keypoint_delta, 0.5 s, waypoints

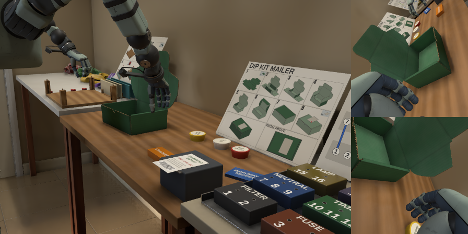R -61 262 1161, 1 100 2, 32 -2 95, 61, tips 12 3 104, 18 77 105, 3 76 106, -11 77 102. L -421 217 1604, 12 99 -5, -91 13 39, 20, tips 13 -23 104, 17 -55 105, 3 -56 106, -11 -56 102. Base. Camera 1198, 0 25 97, 100 0 0

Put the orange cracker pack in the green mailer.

R523519386453499520549501471t500495500i500504500m500504500r500504500 L501500501503500498495501501t500500501i500500500m500500500r500500500 B500500500
